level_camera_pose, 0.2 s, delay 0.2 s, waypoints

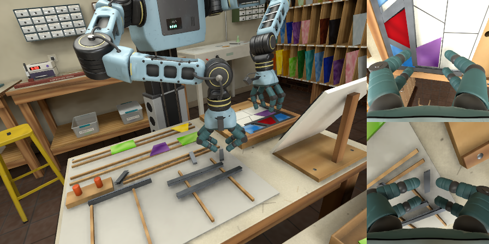R 68 336 484, 0 100 0, 99 0 -13, 22, tips 19 -19 109, 19 19 109, -19 19 109, -19 -19 109. L 276 312 701, 7 99 -14, -41 16 90, 57, tips 19 37 131, 19 -36 131, -19 -36 131, -19 37 131. Base. Camera 1211, -6 43 90, 99 13 0
R517584371500600500599500487022t500500500i500500500m500500500r500500500 L569578425507599486459516590057t500500500i500500500m500500500r500500500 B500500500

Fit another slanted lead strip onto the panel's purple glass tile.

R517588371500600500599500487022i500499499m500499499r500501499 L570575426507599486459516590058
